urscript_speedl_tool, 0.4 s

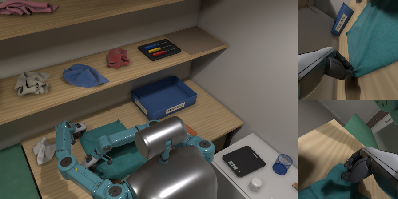R -280 1295 865, 0 100 1, -93 0 -38, 18, tips 15 30 124, 21 64 125, 4 62 125. L -379 1283 1141, -16 96 25, -66 9 -75, 0, tips 14 -39 124, 21 -50 125, 6 -50 125. Base. Camera 1311, 3 65 76, 100 -4 0

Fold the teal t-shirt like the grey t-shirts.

speedl(in_tool([0.000, -0.014, 0.000, 0.00, 0.00, 0.00]), a=5) # right
rq_move(241) # right
set_thumb([0.000, 0.009, 0.000]) # right
set_index([0.000, -0.011, 0.000]) # right
set_middle([0.000, -0.015, 0.000]) # right
speedl(in_tool([0.000, 0.000, 0.000, 0.00, 0.00, 0.00]), a=5) # left
rq_move(255) # left
set_thumb([0.000, 0.000, 0.000]) # left
set_index([0.000, 0.000, 0.000]) # left
set_middle([0.000, 0.000, 0.000]) # left
set_base([0.000, 0.000, 0.000])
